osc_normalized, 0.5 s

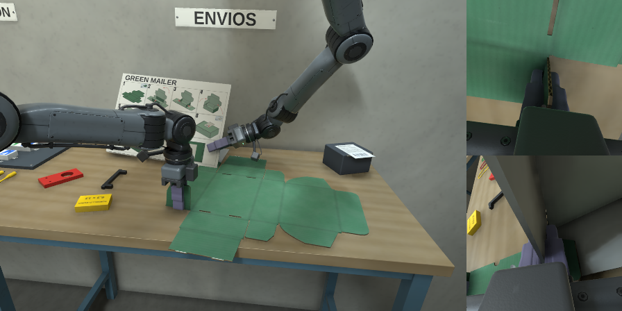R 419 -196 64, 30 87 -39, 73 -47 -49, 7. L 175 -27 18, 1 0 -100, -80 59 -1, 7. Base. Camera -491 109 435, 85 -36 -38, -38 -92 3

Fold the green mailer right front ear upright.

[0.000, 0.000, 0.000, 0.000, 0.000, 0.000, 0.99, 0.025, 0.021, 0.000, 0.000, 0.000, 0.000, 1.00, 0.000, 0.000, 0.000]
